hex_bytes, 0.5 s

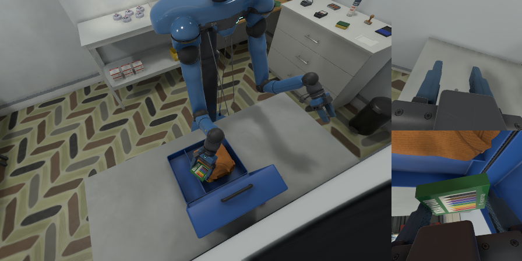R -46 879 330, -38 81 -45, 76 0 -65, 87. L 640 795 574, 45 57 -69, -84 0 -55, 46. Base. Camera 1823, -6 83 55, 100 8 0

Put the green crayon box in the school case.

6D9741B8BA228F3B1D18E800800800800800800830800800800
